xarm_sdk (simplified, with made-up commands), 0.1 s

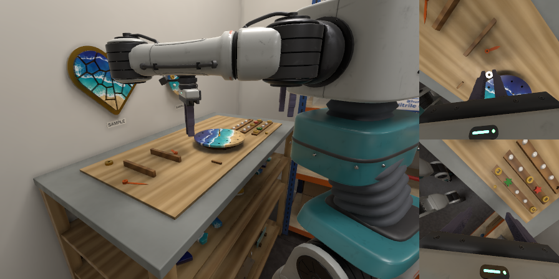R 449 -223 121, 0 1 -100, 89 -45 0, 99. L 488 245 92, 0 0 -100, 99 -16 0, 20. Base. Camera -206 527 334, 83 -44 -35, -47 -88 -2
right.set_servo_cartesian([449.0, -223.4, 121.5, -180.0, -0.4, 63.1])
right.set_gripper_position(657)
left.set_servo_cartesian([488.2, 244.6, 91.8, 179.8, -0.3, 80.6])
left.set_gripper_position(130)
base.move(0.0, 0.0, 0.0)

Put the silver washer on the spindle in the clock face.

right.set_servo_cartesian([449.0, -223.4, 121.3, -179.9, -0.4, 63.1])
left.set_servo_cartesian([495.8, 195.9, 99.8, 179.7, -0.1, 80.6])
left.set_gripper_position(0)
